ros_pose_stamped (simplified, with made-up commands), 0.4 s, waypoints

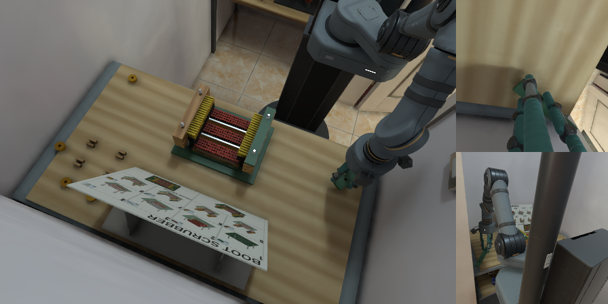R 487 133 55, -4 3 -100, -54 -84 0, 41. Base. Camera 886 -119 838, -40 -11 -91, -37 93 5
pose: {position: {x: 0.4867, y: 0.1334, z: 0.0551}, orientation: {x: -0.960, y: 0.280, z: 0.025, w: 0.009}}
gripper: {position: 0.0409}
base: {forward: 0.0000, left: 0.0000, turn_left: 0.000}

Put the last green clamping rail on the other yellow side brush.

pose: {position: {x: 0.4979, y: 0.0918, z: 0.1466}, orientation: {x: -0.964, y: 0.263, z: 0.027, w: 0.009}}
gripper: {position: 0.0312}
base: {forward: 0.0000, left: 0.0001, turn_left: 0.000}
